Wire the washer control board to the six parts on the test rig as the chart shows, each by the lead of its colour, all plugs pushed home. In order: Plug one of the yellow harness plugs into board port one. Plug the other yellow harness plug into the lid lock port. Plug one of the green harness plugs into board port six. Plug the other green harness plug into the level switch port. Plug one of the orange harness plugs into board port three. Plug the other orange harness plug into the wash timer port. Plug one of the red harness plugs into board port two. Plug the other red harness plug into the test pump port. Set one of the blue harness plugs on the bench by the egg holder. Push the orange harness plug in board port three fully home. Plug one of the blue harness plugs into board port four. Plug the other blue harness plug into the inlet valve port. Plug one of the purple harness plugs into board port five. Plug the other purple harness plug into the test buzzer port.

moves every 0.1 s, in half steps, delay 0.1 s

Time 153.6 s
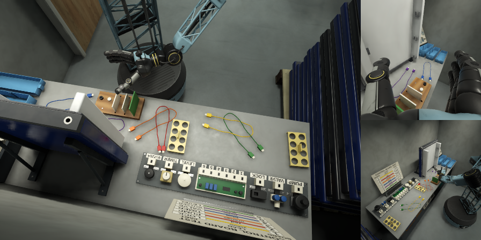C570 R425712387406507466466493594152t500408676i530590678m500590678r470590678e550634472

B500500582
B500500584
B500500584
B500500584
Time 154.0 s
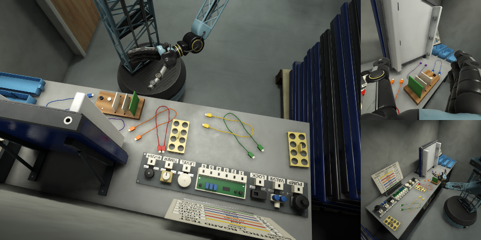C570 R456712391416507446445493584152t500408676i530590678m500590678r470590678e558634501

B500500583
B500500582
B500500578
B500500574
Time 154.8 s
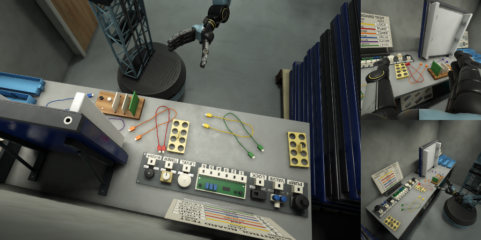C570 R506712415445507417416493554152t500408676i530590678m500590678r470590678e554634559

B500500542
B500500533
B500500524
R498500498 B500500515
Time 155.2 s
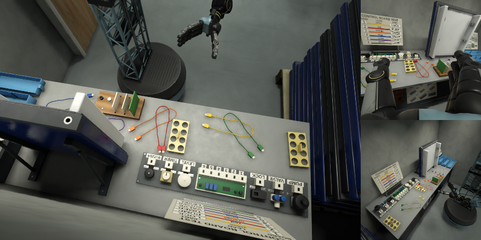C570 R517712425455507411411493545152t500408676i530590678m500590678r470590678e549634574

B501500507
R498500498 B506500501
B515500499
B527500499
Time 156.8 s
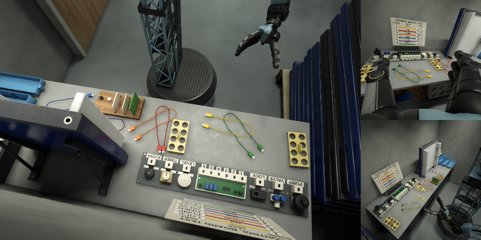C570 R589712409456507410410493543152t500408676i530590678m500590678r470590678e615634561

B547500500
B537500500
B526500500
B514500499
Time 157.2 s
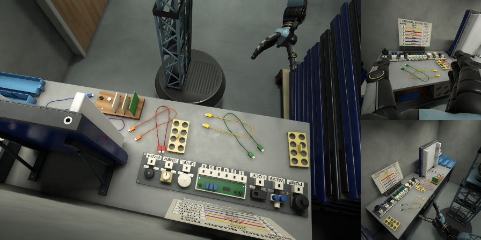C570 R605712405456507410410493544152t500408676i530590678m500590678r470590678e634634557

B505500498
B500500493
B499500485
B499500476
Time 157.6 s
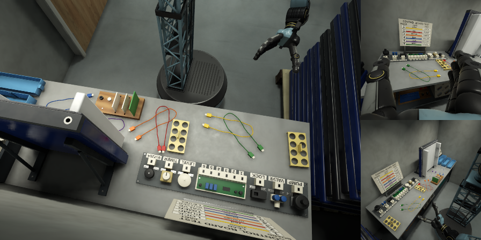C570 R607712404455507411411494545152t500408676i530590678m500590678r470590678e638634555

R498500498 B500500468
R498500498 B500500460
B500500452
R500500498 B499500445
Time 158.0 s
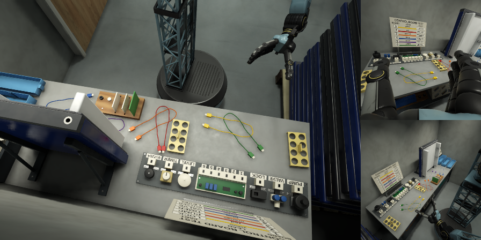C570 R598712395447507416415493553152t500408676i530590678m500590678r470590678e642634545

B500500439
B500500433
R498500498 B500500428
B500500423
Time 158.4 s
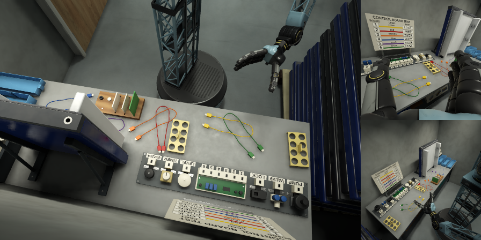C570 R578712382433507426426493567152t500408676i530590678m500590678r470590678e648634523

B500500420
B500500417
B500500416
B500500415
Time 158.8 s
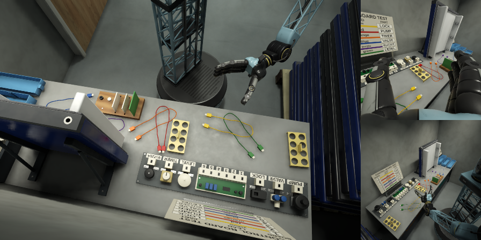C570 R550712371418507443442493582152t500408676i530590678m500590678r470590678e649634493

B500500415
B500500415
B500500417
B500500420
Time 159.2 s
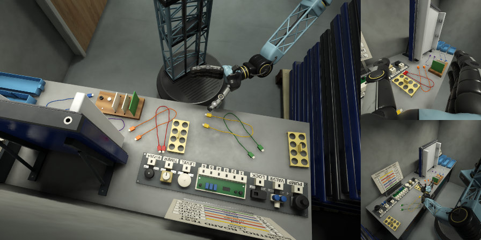C570 R518712366407507464463493593152t500408676i530590678m500590678r470590678e643634461

B500500423
B500500428
B500500433
B500500439
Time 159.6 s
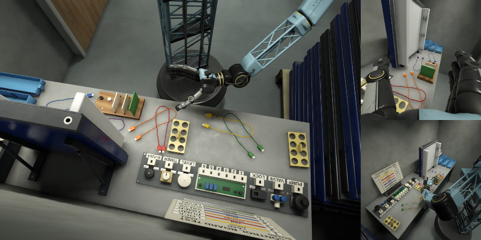C570 R490712368402507484483493598152t500408676i530590678m500590678r470590678e632634434

B500500445
R502500500 B500500452
B500500459
B500500467
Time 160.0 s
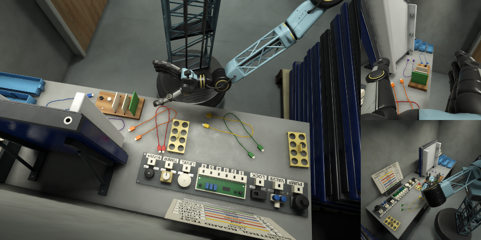C570 R470712373400507499498493600152t500408676i530590678m500590678r470590678e620634416

B500500476
B500500484
R502500500
hold
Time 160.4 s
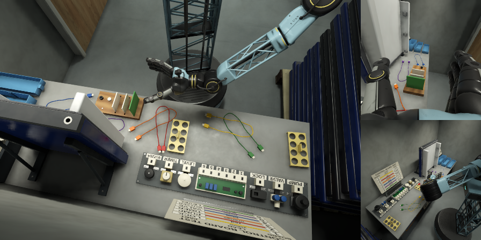C570 R462712376400507505504493600152t500408676i530590678m500590678r470590678e613634409

hold
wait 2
Ri500502499r500502499
Ri500510495r500510495
Ri500520490r500520490
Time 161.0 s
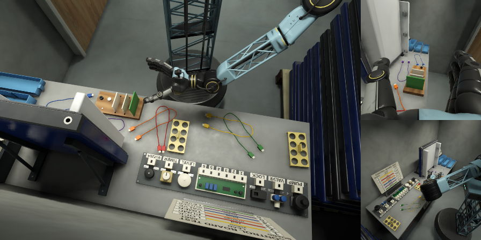C570 R463712376400507505504493600152t500408676i530591678m500590678r470591678e613634408

Ri500523487r500523487
Ri500524484r500524484
hold
Ri500509492r500509492
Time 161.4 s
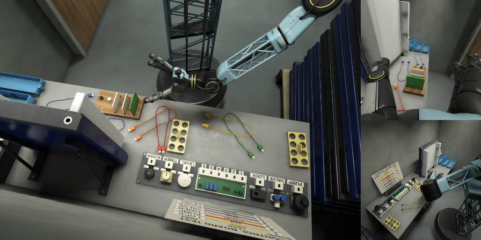C570 R463712376400507505504493600152t500407676i530615665m500590678r470615665e613634408

hold
hold
R502498502494502499500t500503500m500497500
R506496503488504497500t500507500m500494500
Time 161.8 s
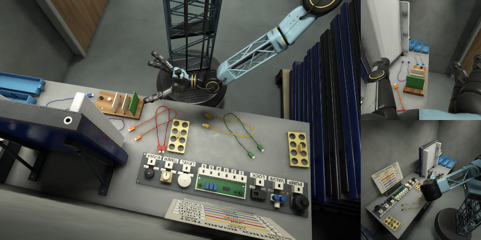C570 R463712376400507505504493600152t500407676i530624657m500590678r470624657e613634408

R514492503478506496500t500509500m500491500
R520490504469508493500t500510500m500490500
R527486507457512492500t500510499m500490499
R533482509449516489500t500508499m500490499
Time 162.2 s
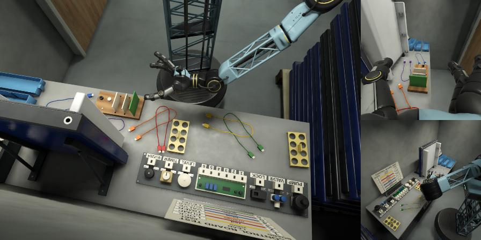C570 R465711376401511507508507599140t500417676i530624657m500580679r470624657e614630409

R539480510443520488500t500507500m500490500e517440514
R541480508441522488500t500506500m500490500e513436515
R544480504443524488500t500507500m500489500e509434513
R542480504443524486500t500507500m500489500e505430513
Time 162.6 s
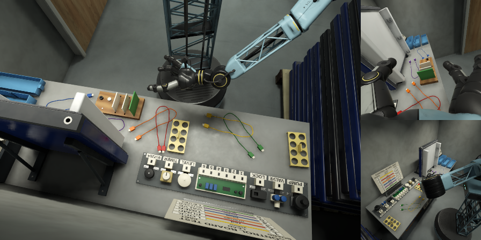C570 R473708378403522513522543588118t500426676i530624657m500567678r470624657e617619412

R544480502443526486500t500508500m500489500e505426515
R544482502443528486500t500508499m500489500e504428517
R546478501445530487500t500509499m500488498
R546480501447530487500t500509500m500488493
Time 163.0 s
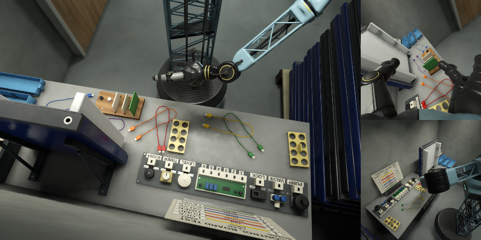C570 R482704379409537518540570559096t500435676i530624657m500554678r470624657e619605416

R546480499447532489500t500509500m500489488
R547480497447534489500t500509500m500490485
R549480495449536489500t500509500m500490489
R549480493449536489500t500510496m500490494e501446528
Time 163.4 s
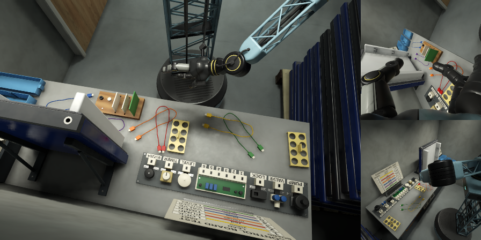C570 R492701379417551520555582519070t500444676i530624657m500537666r470624657e619591420

R551480493449538491500t500511490m500496498e505454533
R551480493451538491500t500511486m500497500e505458533
R551478491451540491500t500510486m500498500e507460535
R549478489451540491500t500510491
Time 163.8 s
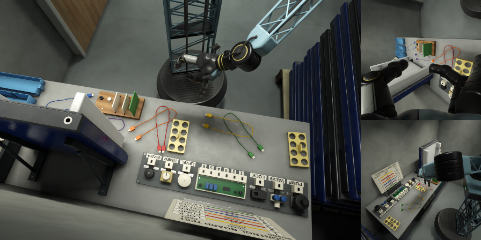C570 R502697378426564520559576474048t500458667i530624657m500530660r470624657e620581426

R551480489452542493500t500508495
R552480487452542495500t500499504i500500501m500496499r500500501
R552480485454542495500t500502503i500497503m500486495r500497503
R550478485454544495500t500497500i500500501m500500501r500500501e518496544
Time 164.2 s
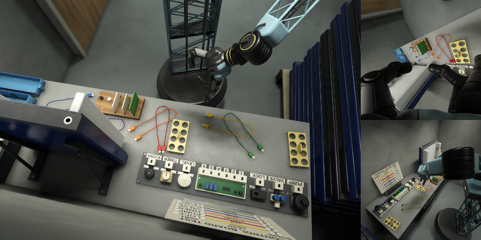C570 R513693375434574516549558435036t500468658i530625656m500527660r470625656e622576434

R548478483454544494500t500501497m500504501e520502544
R548480485456544494500t500503498m500506502e520508542
R548480485456546496500t500504499m500503501e518506540
R548480485458546496500e518510540
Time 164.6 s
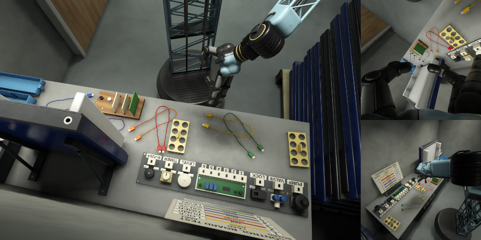C570 R523689372441580511526531408035t500467658i530624657m500526660r470624657e626576443

R544480482458546494500m500501500e518516538
R542482484460544494500e518518538
R535484487466538495500e515516532
R529488489474532495500
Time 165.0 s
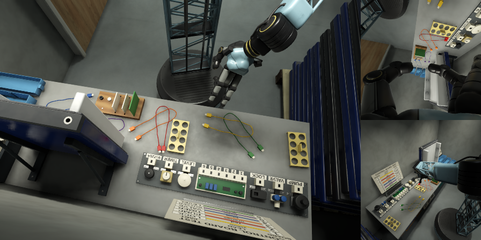C570 R532685368446584505494502400034t500470658i530624657m500527660r470624657e630579451

R519490492482522496500
R511496493488514499500
R504496498494506499500
hold
